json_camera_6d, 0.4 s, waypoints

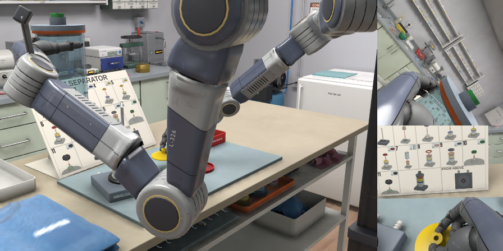R -70 70 1322, -54 83 -13, -55 -23 80, 8, tips 15 30 124, 16 61 126, 6 44 69, -10 40 61, -21 40 55. L -282 -173 919, 38 -37 85, 92 11 -37, 94, tips 15 7 125, 20 -101 125, 4 -102 126, -13 -102 122, -28 -103 103. Base. Camera 515, 0 -96 -28
{"right": {"position": [-0.070, 0.070, 1.322], "rotation": [-0.639, -0.501, -0.583, -0.552, -0.229, 0.802], "gripper": 0.008, "thumb": [0.015, 0.030, 0.124], "index": [0.016, 0.061, 0.126], "middle": [0.006, 0.044, 0.069], "ring": [-0.010, 0.040, 0.061], "little": [-0.021, 0.040, 0.055]}, "left": {"position": [-0.282, -0.173, 0.919], "rotation": [-0.044, -0.924, -0.379, 0.922, 0.109, -0.372], "gripper": 0.094, "thumb": [0.015, 0.007, 0.125], "index": [0.020, -0.101, 0.125], "middle": [0.004, -0.102, 0.126], "ring": [-0.013, -0.102, 0.122], "little": [-0.028, -0.103, 0.103]}, "base": [0.000, 0.000, 0.000]}

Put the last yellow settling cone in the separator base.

{"right": {"position": [-0.086, -0.016, 1.274], "rotation": [-0.662, -0.509, -0.550, -0.508, -0.236, 0.829], "gripper": 0.000, "thumb": [0.016, 0.040, 0.121], "index": [0.017, 0.049, 0.122], "middle": [0.006, 0.044, 0.064], "ring": [-0.010, 0.041, 0.057], "little": [-0.021, 0.040, 0.053]}, "left": {"position": [-0.281, -0.174, 0.918], "rotation": [-0.044, -0.924, -0.381, 0.922, 0.109, -0.371], "gripper": 0.079, "thumb": [0.016, -0.031, 0.126], "index": [0.021, -0.084, 0.129], "middle": [0.004, -0.090, 0.127], "ring": [-0.012, -0.096, 0.123], "little": [-0.028, -0.104, 0.103]}, "base": [0.000, 0.000, 0.000]}
